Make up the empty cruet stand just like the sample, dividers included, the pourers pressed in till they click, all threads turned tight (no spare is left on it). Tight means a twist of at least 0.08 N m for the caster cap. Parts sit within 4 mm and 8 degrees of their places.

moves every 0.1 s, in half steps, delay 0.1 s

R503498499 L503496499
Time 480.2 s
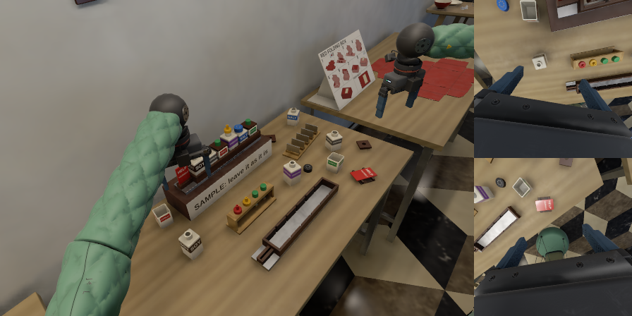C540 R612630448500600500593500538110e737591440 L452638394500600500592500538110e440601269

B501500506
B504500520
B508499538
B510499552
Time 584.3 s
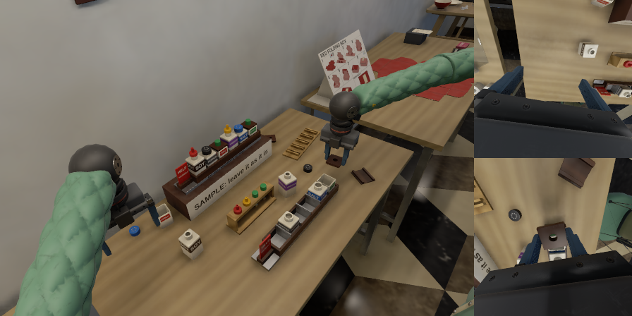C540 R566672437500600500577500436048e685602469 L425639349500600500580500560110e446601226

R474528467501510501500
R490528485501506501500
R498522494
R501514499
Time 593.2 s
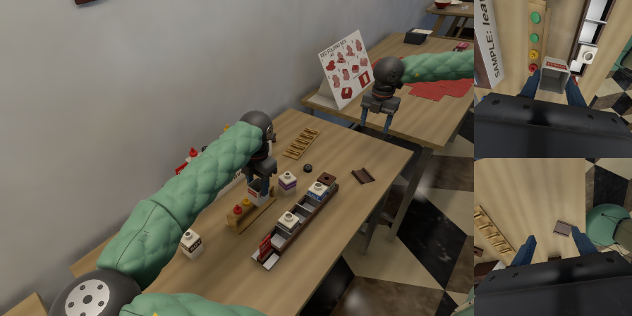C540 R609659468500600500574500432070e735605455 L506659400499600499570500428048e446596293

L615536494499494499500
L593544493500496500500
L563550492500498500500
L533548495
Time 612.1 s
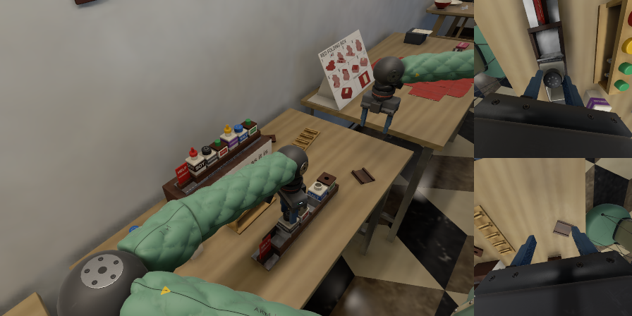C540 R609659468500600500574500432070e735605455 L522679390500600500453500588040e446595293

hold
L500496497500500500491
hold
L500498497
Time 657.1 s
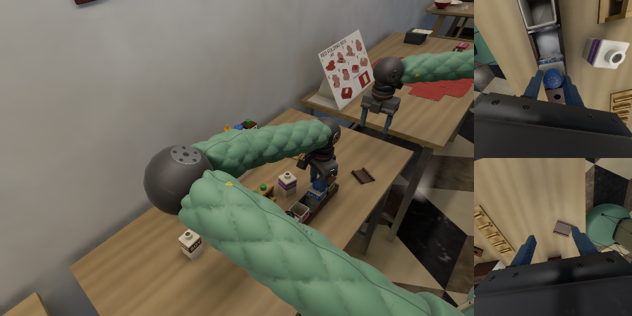C540 R609659468500600500574500432070e734605455 L550680420500600500462500593034e467582335

hold
L500498497500500500496
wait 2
L499498499501546499500e500512506
L499498499501590499500
L500498497500608500500
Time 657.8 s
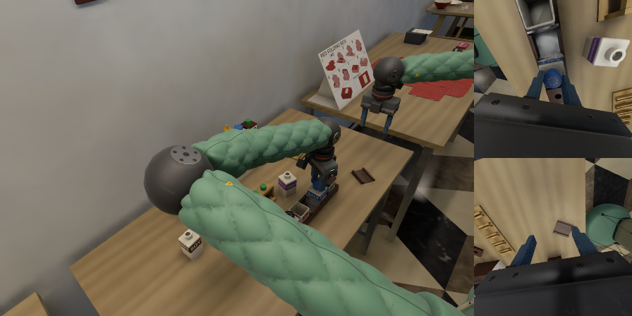C540 R609659468500600500574500432070e734605455 L550680420500600500492500600034e467584334

L500498497500612500500e497530508
L499498499500610500500
L499498496500612500500
L499498496500612500500e493530504
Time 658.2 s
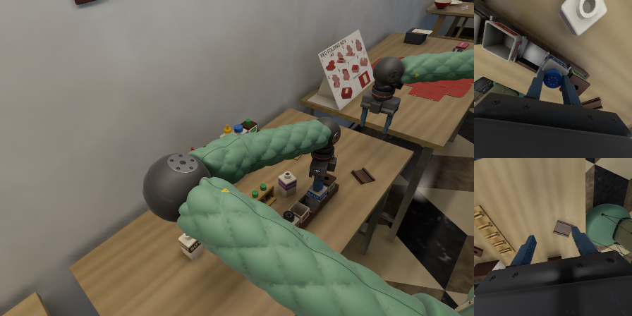C540 R609659468500600500574500432070e734605455 L550680420500600500559500580034e465589334

L497498497500610500500
L500498497500612500500e500522508
L500498497500612500500
L500498497500614500500e502518509
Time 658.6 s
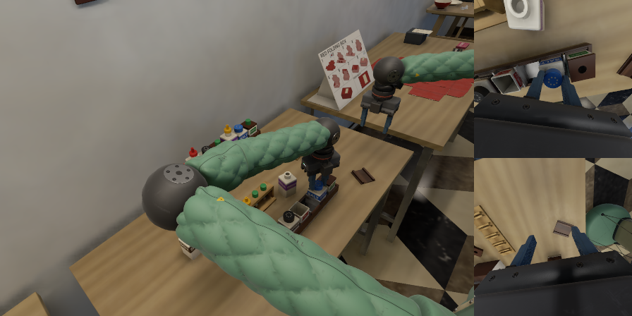C540 R609659468500600500574500432070e734604455 L550680420500600500599500513034e464592334

L500498497500612500500
L500498497501612501500
L500498497501612501500e497524505
L499498499500612500500
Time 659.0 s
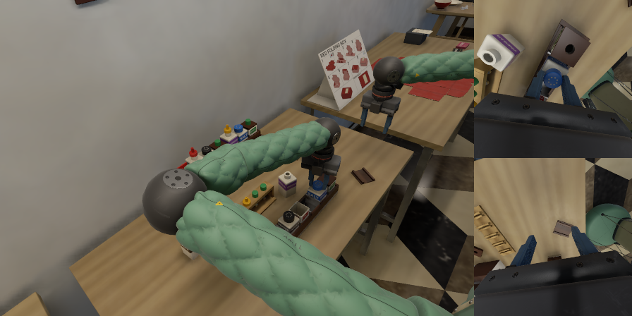C540 R609659468500600500574500432070e734604455 L550680420500600500577500437034e463596334

L499498499500610500500e500518506
L499498496500610500500
L499498496500612500500e504512507
L500498497500612500500
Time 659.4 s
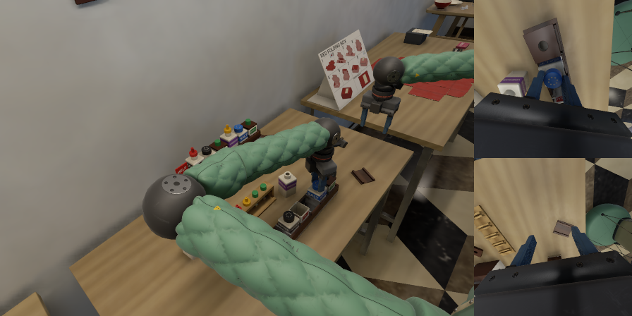C540 R609659468500600500574500432070e735605455 L550680420500600500507500400034e462598333

L500498497500610500500
L500498497500612500500e501518507
L497498497500612500500
L499498499501612501500e500516506
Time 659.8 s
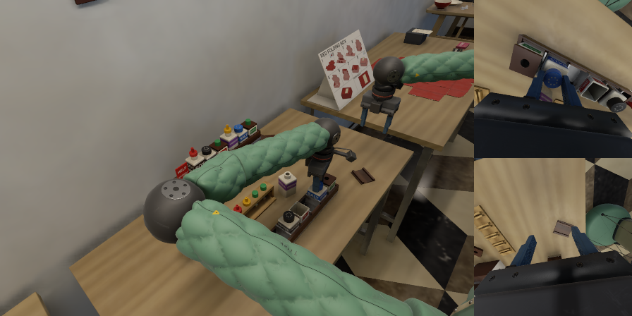C540 R609659468500600500574500432070e734604455 L550680420500600500433500426034e462601333

L500498497501612501500
L500498497500612500500e504512507
L500498497500612500500
L500498497500610500500e502512506
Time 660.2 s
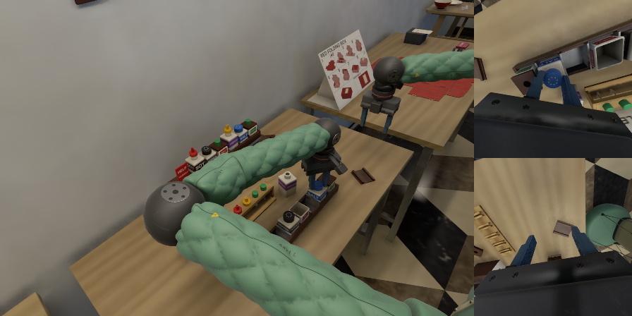C540 R609660468500600500574500432070e734605455 L550680420500600500400500497034e461603333

L500498497500606500500
L500498497500566500500
L499498499500526500500
hold
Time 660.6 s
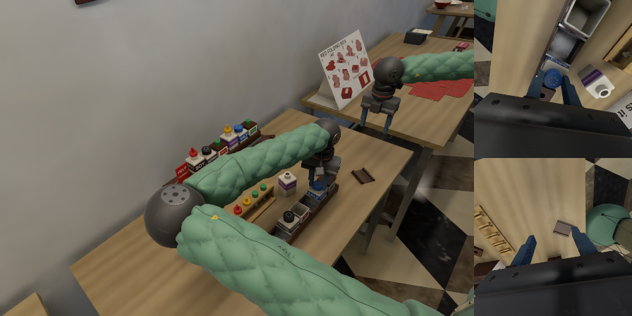C540 R609659468500600500574500432070e734605455 L550680420500600500416500554034e461604333

hold
L500498497500500500510
L500498497500500500506
hold
